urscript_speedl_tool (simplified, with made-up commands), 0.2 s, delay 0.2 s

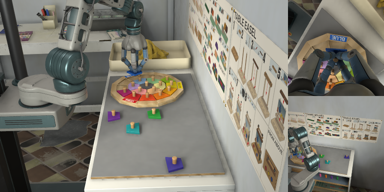R -57 571 1383, 0 100 2, 100 0 -9, 8, tips 0 -14 157, 13 0 157, 0 13 157, -14 0 157. Base. Camera 655, -2 46 89, 100 3 0

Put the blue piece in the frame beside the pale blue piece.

speedl(in_tool([0.002, -0.003, 0.029, 0.02, -0.03, 0.05]), a=5)
rq_move(255)
set_thumb([0.000, 0.000, 0.000])
set_index([0.000, 0.000, 0.000])
set_middle([0.000, 0.000, 0.000])
set_ring([0.000, 0.000, 0.000])
set_base([0.000, 0.000, 0.00])
